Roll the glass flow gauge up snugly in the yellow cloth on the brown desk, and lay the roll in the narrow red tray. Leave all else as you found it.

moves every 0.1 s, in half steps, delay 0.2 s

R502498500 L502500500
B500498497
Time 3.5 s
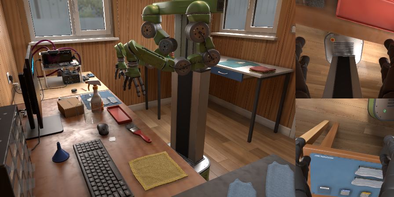C520 R443620681500600500564500423126t518426647i518574647m482574647r482426647e507576641 L477603556500600500436500577126t518574647i518426647m482426647r482574647e548568564

B501494491
B503487481
B504480471
B505473461
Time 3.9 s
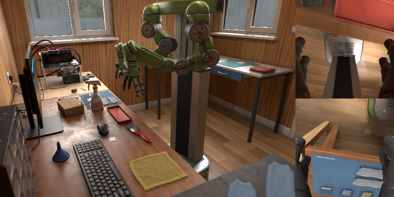C520 R444620683500600500562500422126t518426647i518574647m482574647r482426647e506576642 L475603558500600500438500578126t518574647i518426647m482426647r482574647e547568564

B506468453
B507463445
B507458438
R502500502 L502498502 B507453432
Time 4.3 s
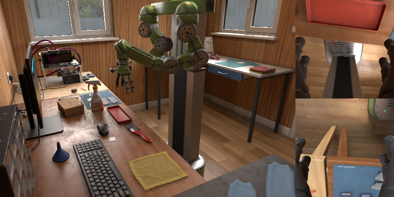C520 R443620704500600500552500415126t518426647i518574647m482574647r482426647e501576654 L459603576500600500448500585126t518574647i518426647m482426647r482574647e533568572

B507450427
B508447422
B508445419
B508444417
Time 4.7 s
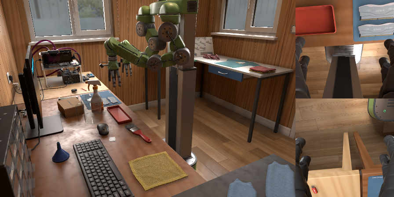C520 R449620739500600500534500406126t518426647i518574647m482574647r482426647e496576677 L438603610500600500466500594126t518574647i518426647m482426647r482574647e511568590

B508443417
B508444418
B508445419
B508447422
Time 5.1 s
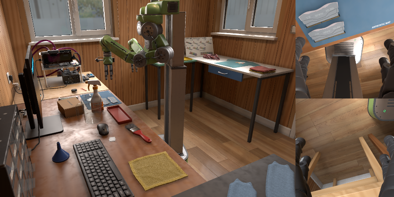C520 R464620778500600500510500400126t518426647i518574647m482574647r482426647e495576706 L422603655500600500490500600126t518574647i518426647m482426647r482574647e488568618

B508450426
B507454432
B507458438
B507462445
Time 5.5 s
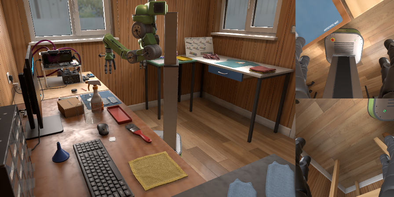C520 R487620809500600500487500401126t518426647i518574647m482574647r482426647e500576733 L418603700500600500513500599126t518574647i518426647m482426647r482574647e474568649

B506468452
B504474461
B504480470
B503486480
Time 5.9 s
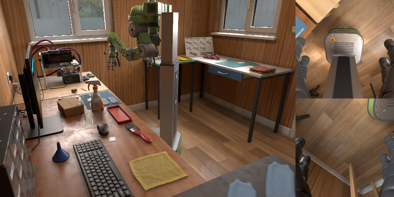C520 R507620828500600499472500404126t518426647i518574647m482574647r482426647e508576751 L421603730500600499528500596126t518574647i518426647m482426647r482574647e468568673

B502493489
hold
hold
hold
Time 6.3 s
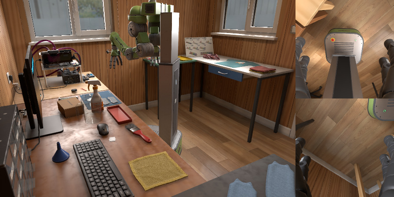C520 R514620833500600500467500406126t518426647i518574647m482574647r482426647e512576758 L424603740500600499533500594126t518574647i518426647m482426647r482574647e467568682

hold
hold
L484504476500476500500t500497500i500504500m500504500r500496500
L466506449500454500500t500491500i500509500m500509500r500491500
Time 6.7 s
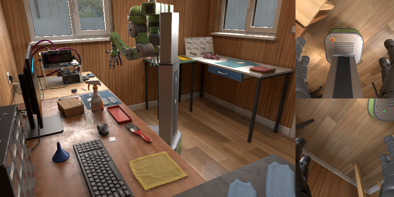C520 R513620832500600500467500406126t518426647i518574647m482574647r482426647e512576758 L423603739500600500533500594126t518574647i518426647m482426647r482574647e467568682

L455508434500442500500t500488500i500512500m500512500r500488500
L453510431500438500500t500489500i500511500m500511500r500489500
L455512430500436500500t500492500i500511500m500511500r500489500
L455510434498438502500t500494500i500511500m500511500r500489500
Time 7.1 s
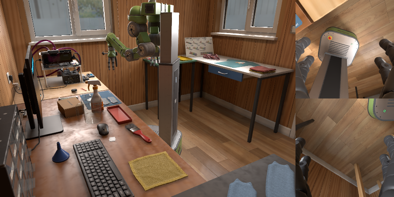C520 R514620833500600500467500406126t518426647i518574647m482574647r482426647e512576758 L416605729501600500501500600111t518564647i518437647m482437647r482564647e467570679

L455510434498438502500t500495500i500511500m500511500r500489500
L453510434498438500500t500495500i500511500m500511500r500489500
L453508433500438500500t500493500i500511500m500511500r500489500
L453508433500438500500t500492500i500511500m500511500r500489500
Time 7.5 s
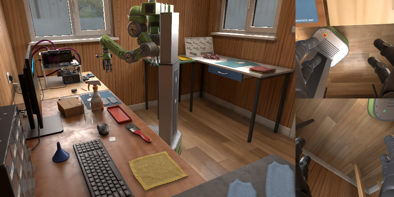C520 R514620832500600500467500406126t518426647i518574647m482574647r482426647e512576758 L406607715500600500456500590090t518555647i518449647m482449647r482551647e466573676

L455510432498436500500t500491500i500510500m500510500r500490500e482504491
L455510434498436500500t500491500i500505500m500505500r500495500e482500491
L455510434498438502500t500491500i500504500m500504500r500496500e480498491
L453510434498438502500t500492500e478498491
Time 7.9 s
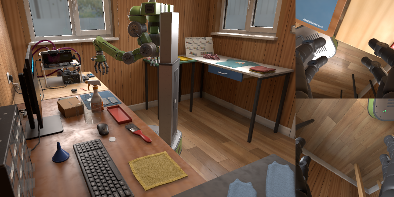C520 R513620832500600500467500406126t518426647i518574647m482574647r482426647e512576758 L396609701501600500420501560068t518546647i518461647m482461647r482539647e463574674

L453508433498438502500t500498500i500508499m500508499r500492499e474498490
L453508433500438502500t500490498i500519496m500519496r500480496e470496489
L455510434500438500500t500497499i500503499m500503499r500497499e470494489
L455510434498438500500t500499500i500494501m500494501r500506501e466496487
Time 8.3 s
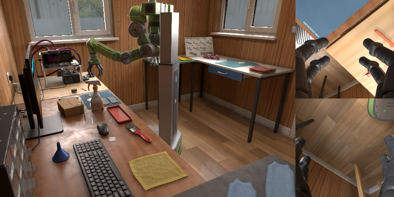C520 R513620832500600500467500406126t518426647i518574647m482574647r482426647e512576758 L386612687500600500402500518055t518538647i518467646m482467646r482533646e458573672

L455508434498436502500e467500485
Re500500500 L455508434498436502500e463506484
L455508434498438502500
L455508434500438502500
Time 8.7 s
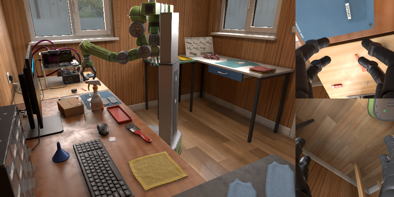C520 R513620832500600500467500406126t518426647i518574647m482574647r482426647e512576758 L376614673501600500404501471054t518536647i518466647m482466647r482534647e451572669

L455508434500438502500
L455510432498438500500
L455510432498436500500
L453508434500436502500
